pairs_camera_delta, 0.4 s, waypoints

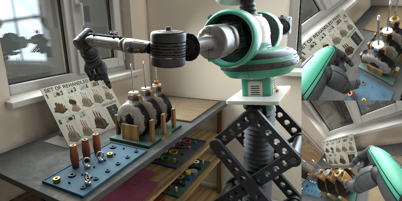R 192 -271 1450, -47 67 -58, -82 -10 56, 21, tips 14 22 125, 15 72 126, 6 43 74, -10 40 66, -22 39 59. L -169 -65 1078, 37 86 35, 34 23 -91, 21, tips 15 -22 124, 15 -73 126, 6 -43 74, -10 -40 66, -21 -39 60. Base. Camera 490, -6 -97 -25

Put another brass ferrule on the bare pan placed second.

R: position x=+0 y=+0 z=+0 thumb thumb_x=+0 thumb_y=+0 thumb_z=+0 index index_x=+0 index_y=+0 index_z=+0 middle middle_x=+0 middle_y=+0 middle_z=+0 ring ring_x=+0 ring_y=+0 ring_z=+0 little little_x=+0 little_y=+1 little_z=+0 | L: position x=-55 y=+112 z=-70 rotation rx=-2.7 ry=-24.7 rz=-5.6 grip=-1 thumb thumb_x=+0 thumb_y=+0 thumb_z=+0 index index_x=+0 index_y=+1 index_z=+0 middle middle_x=+0 middle_y=+0 middle_z=+0 ring ring_x=+0 ring_y=+0 ring_z=+0 little little_x=+0 little_y=+0 little_z=+0 | base forward=+0 left=+0 turn_left=+0.0
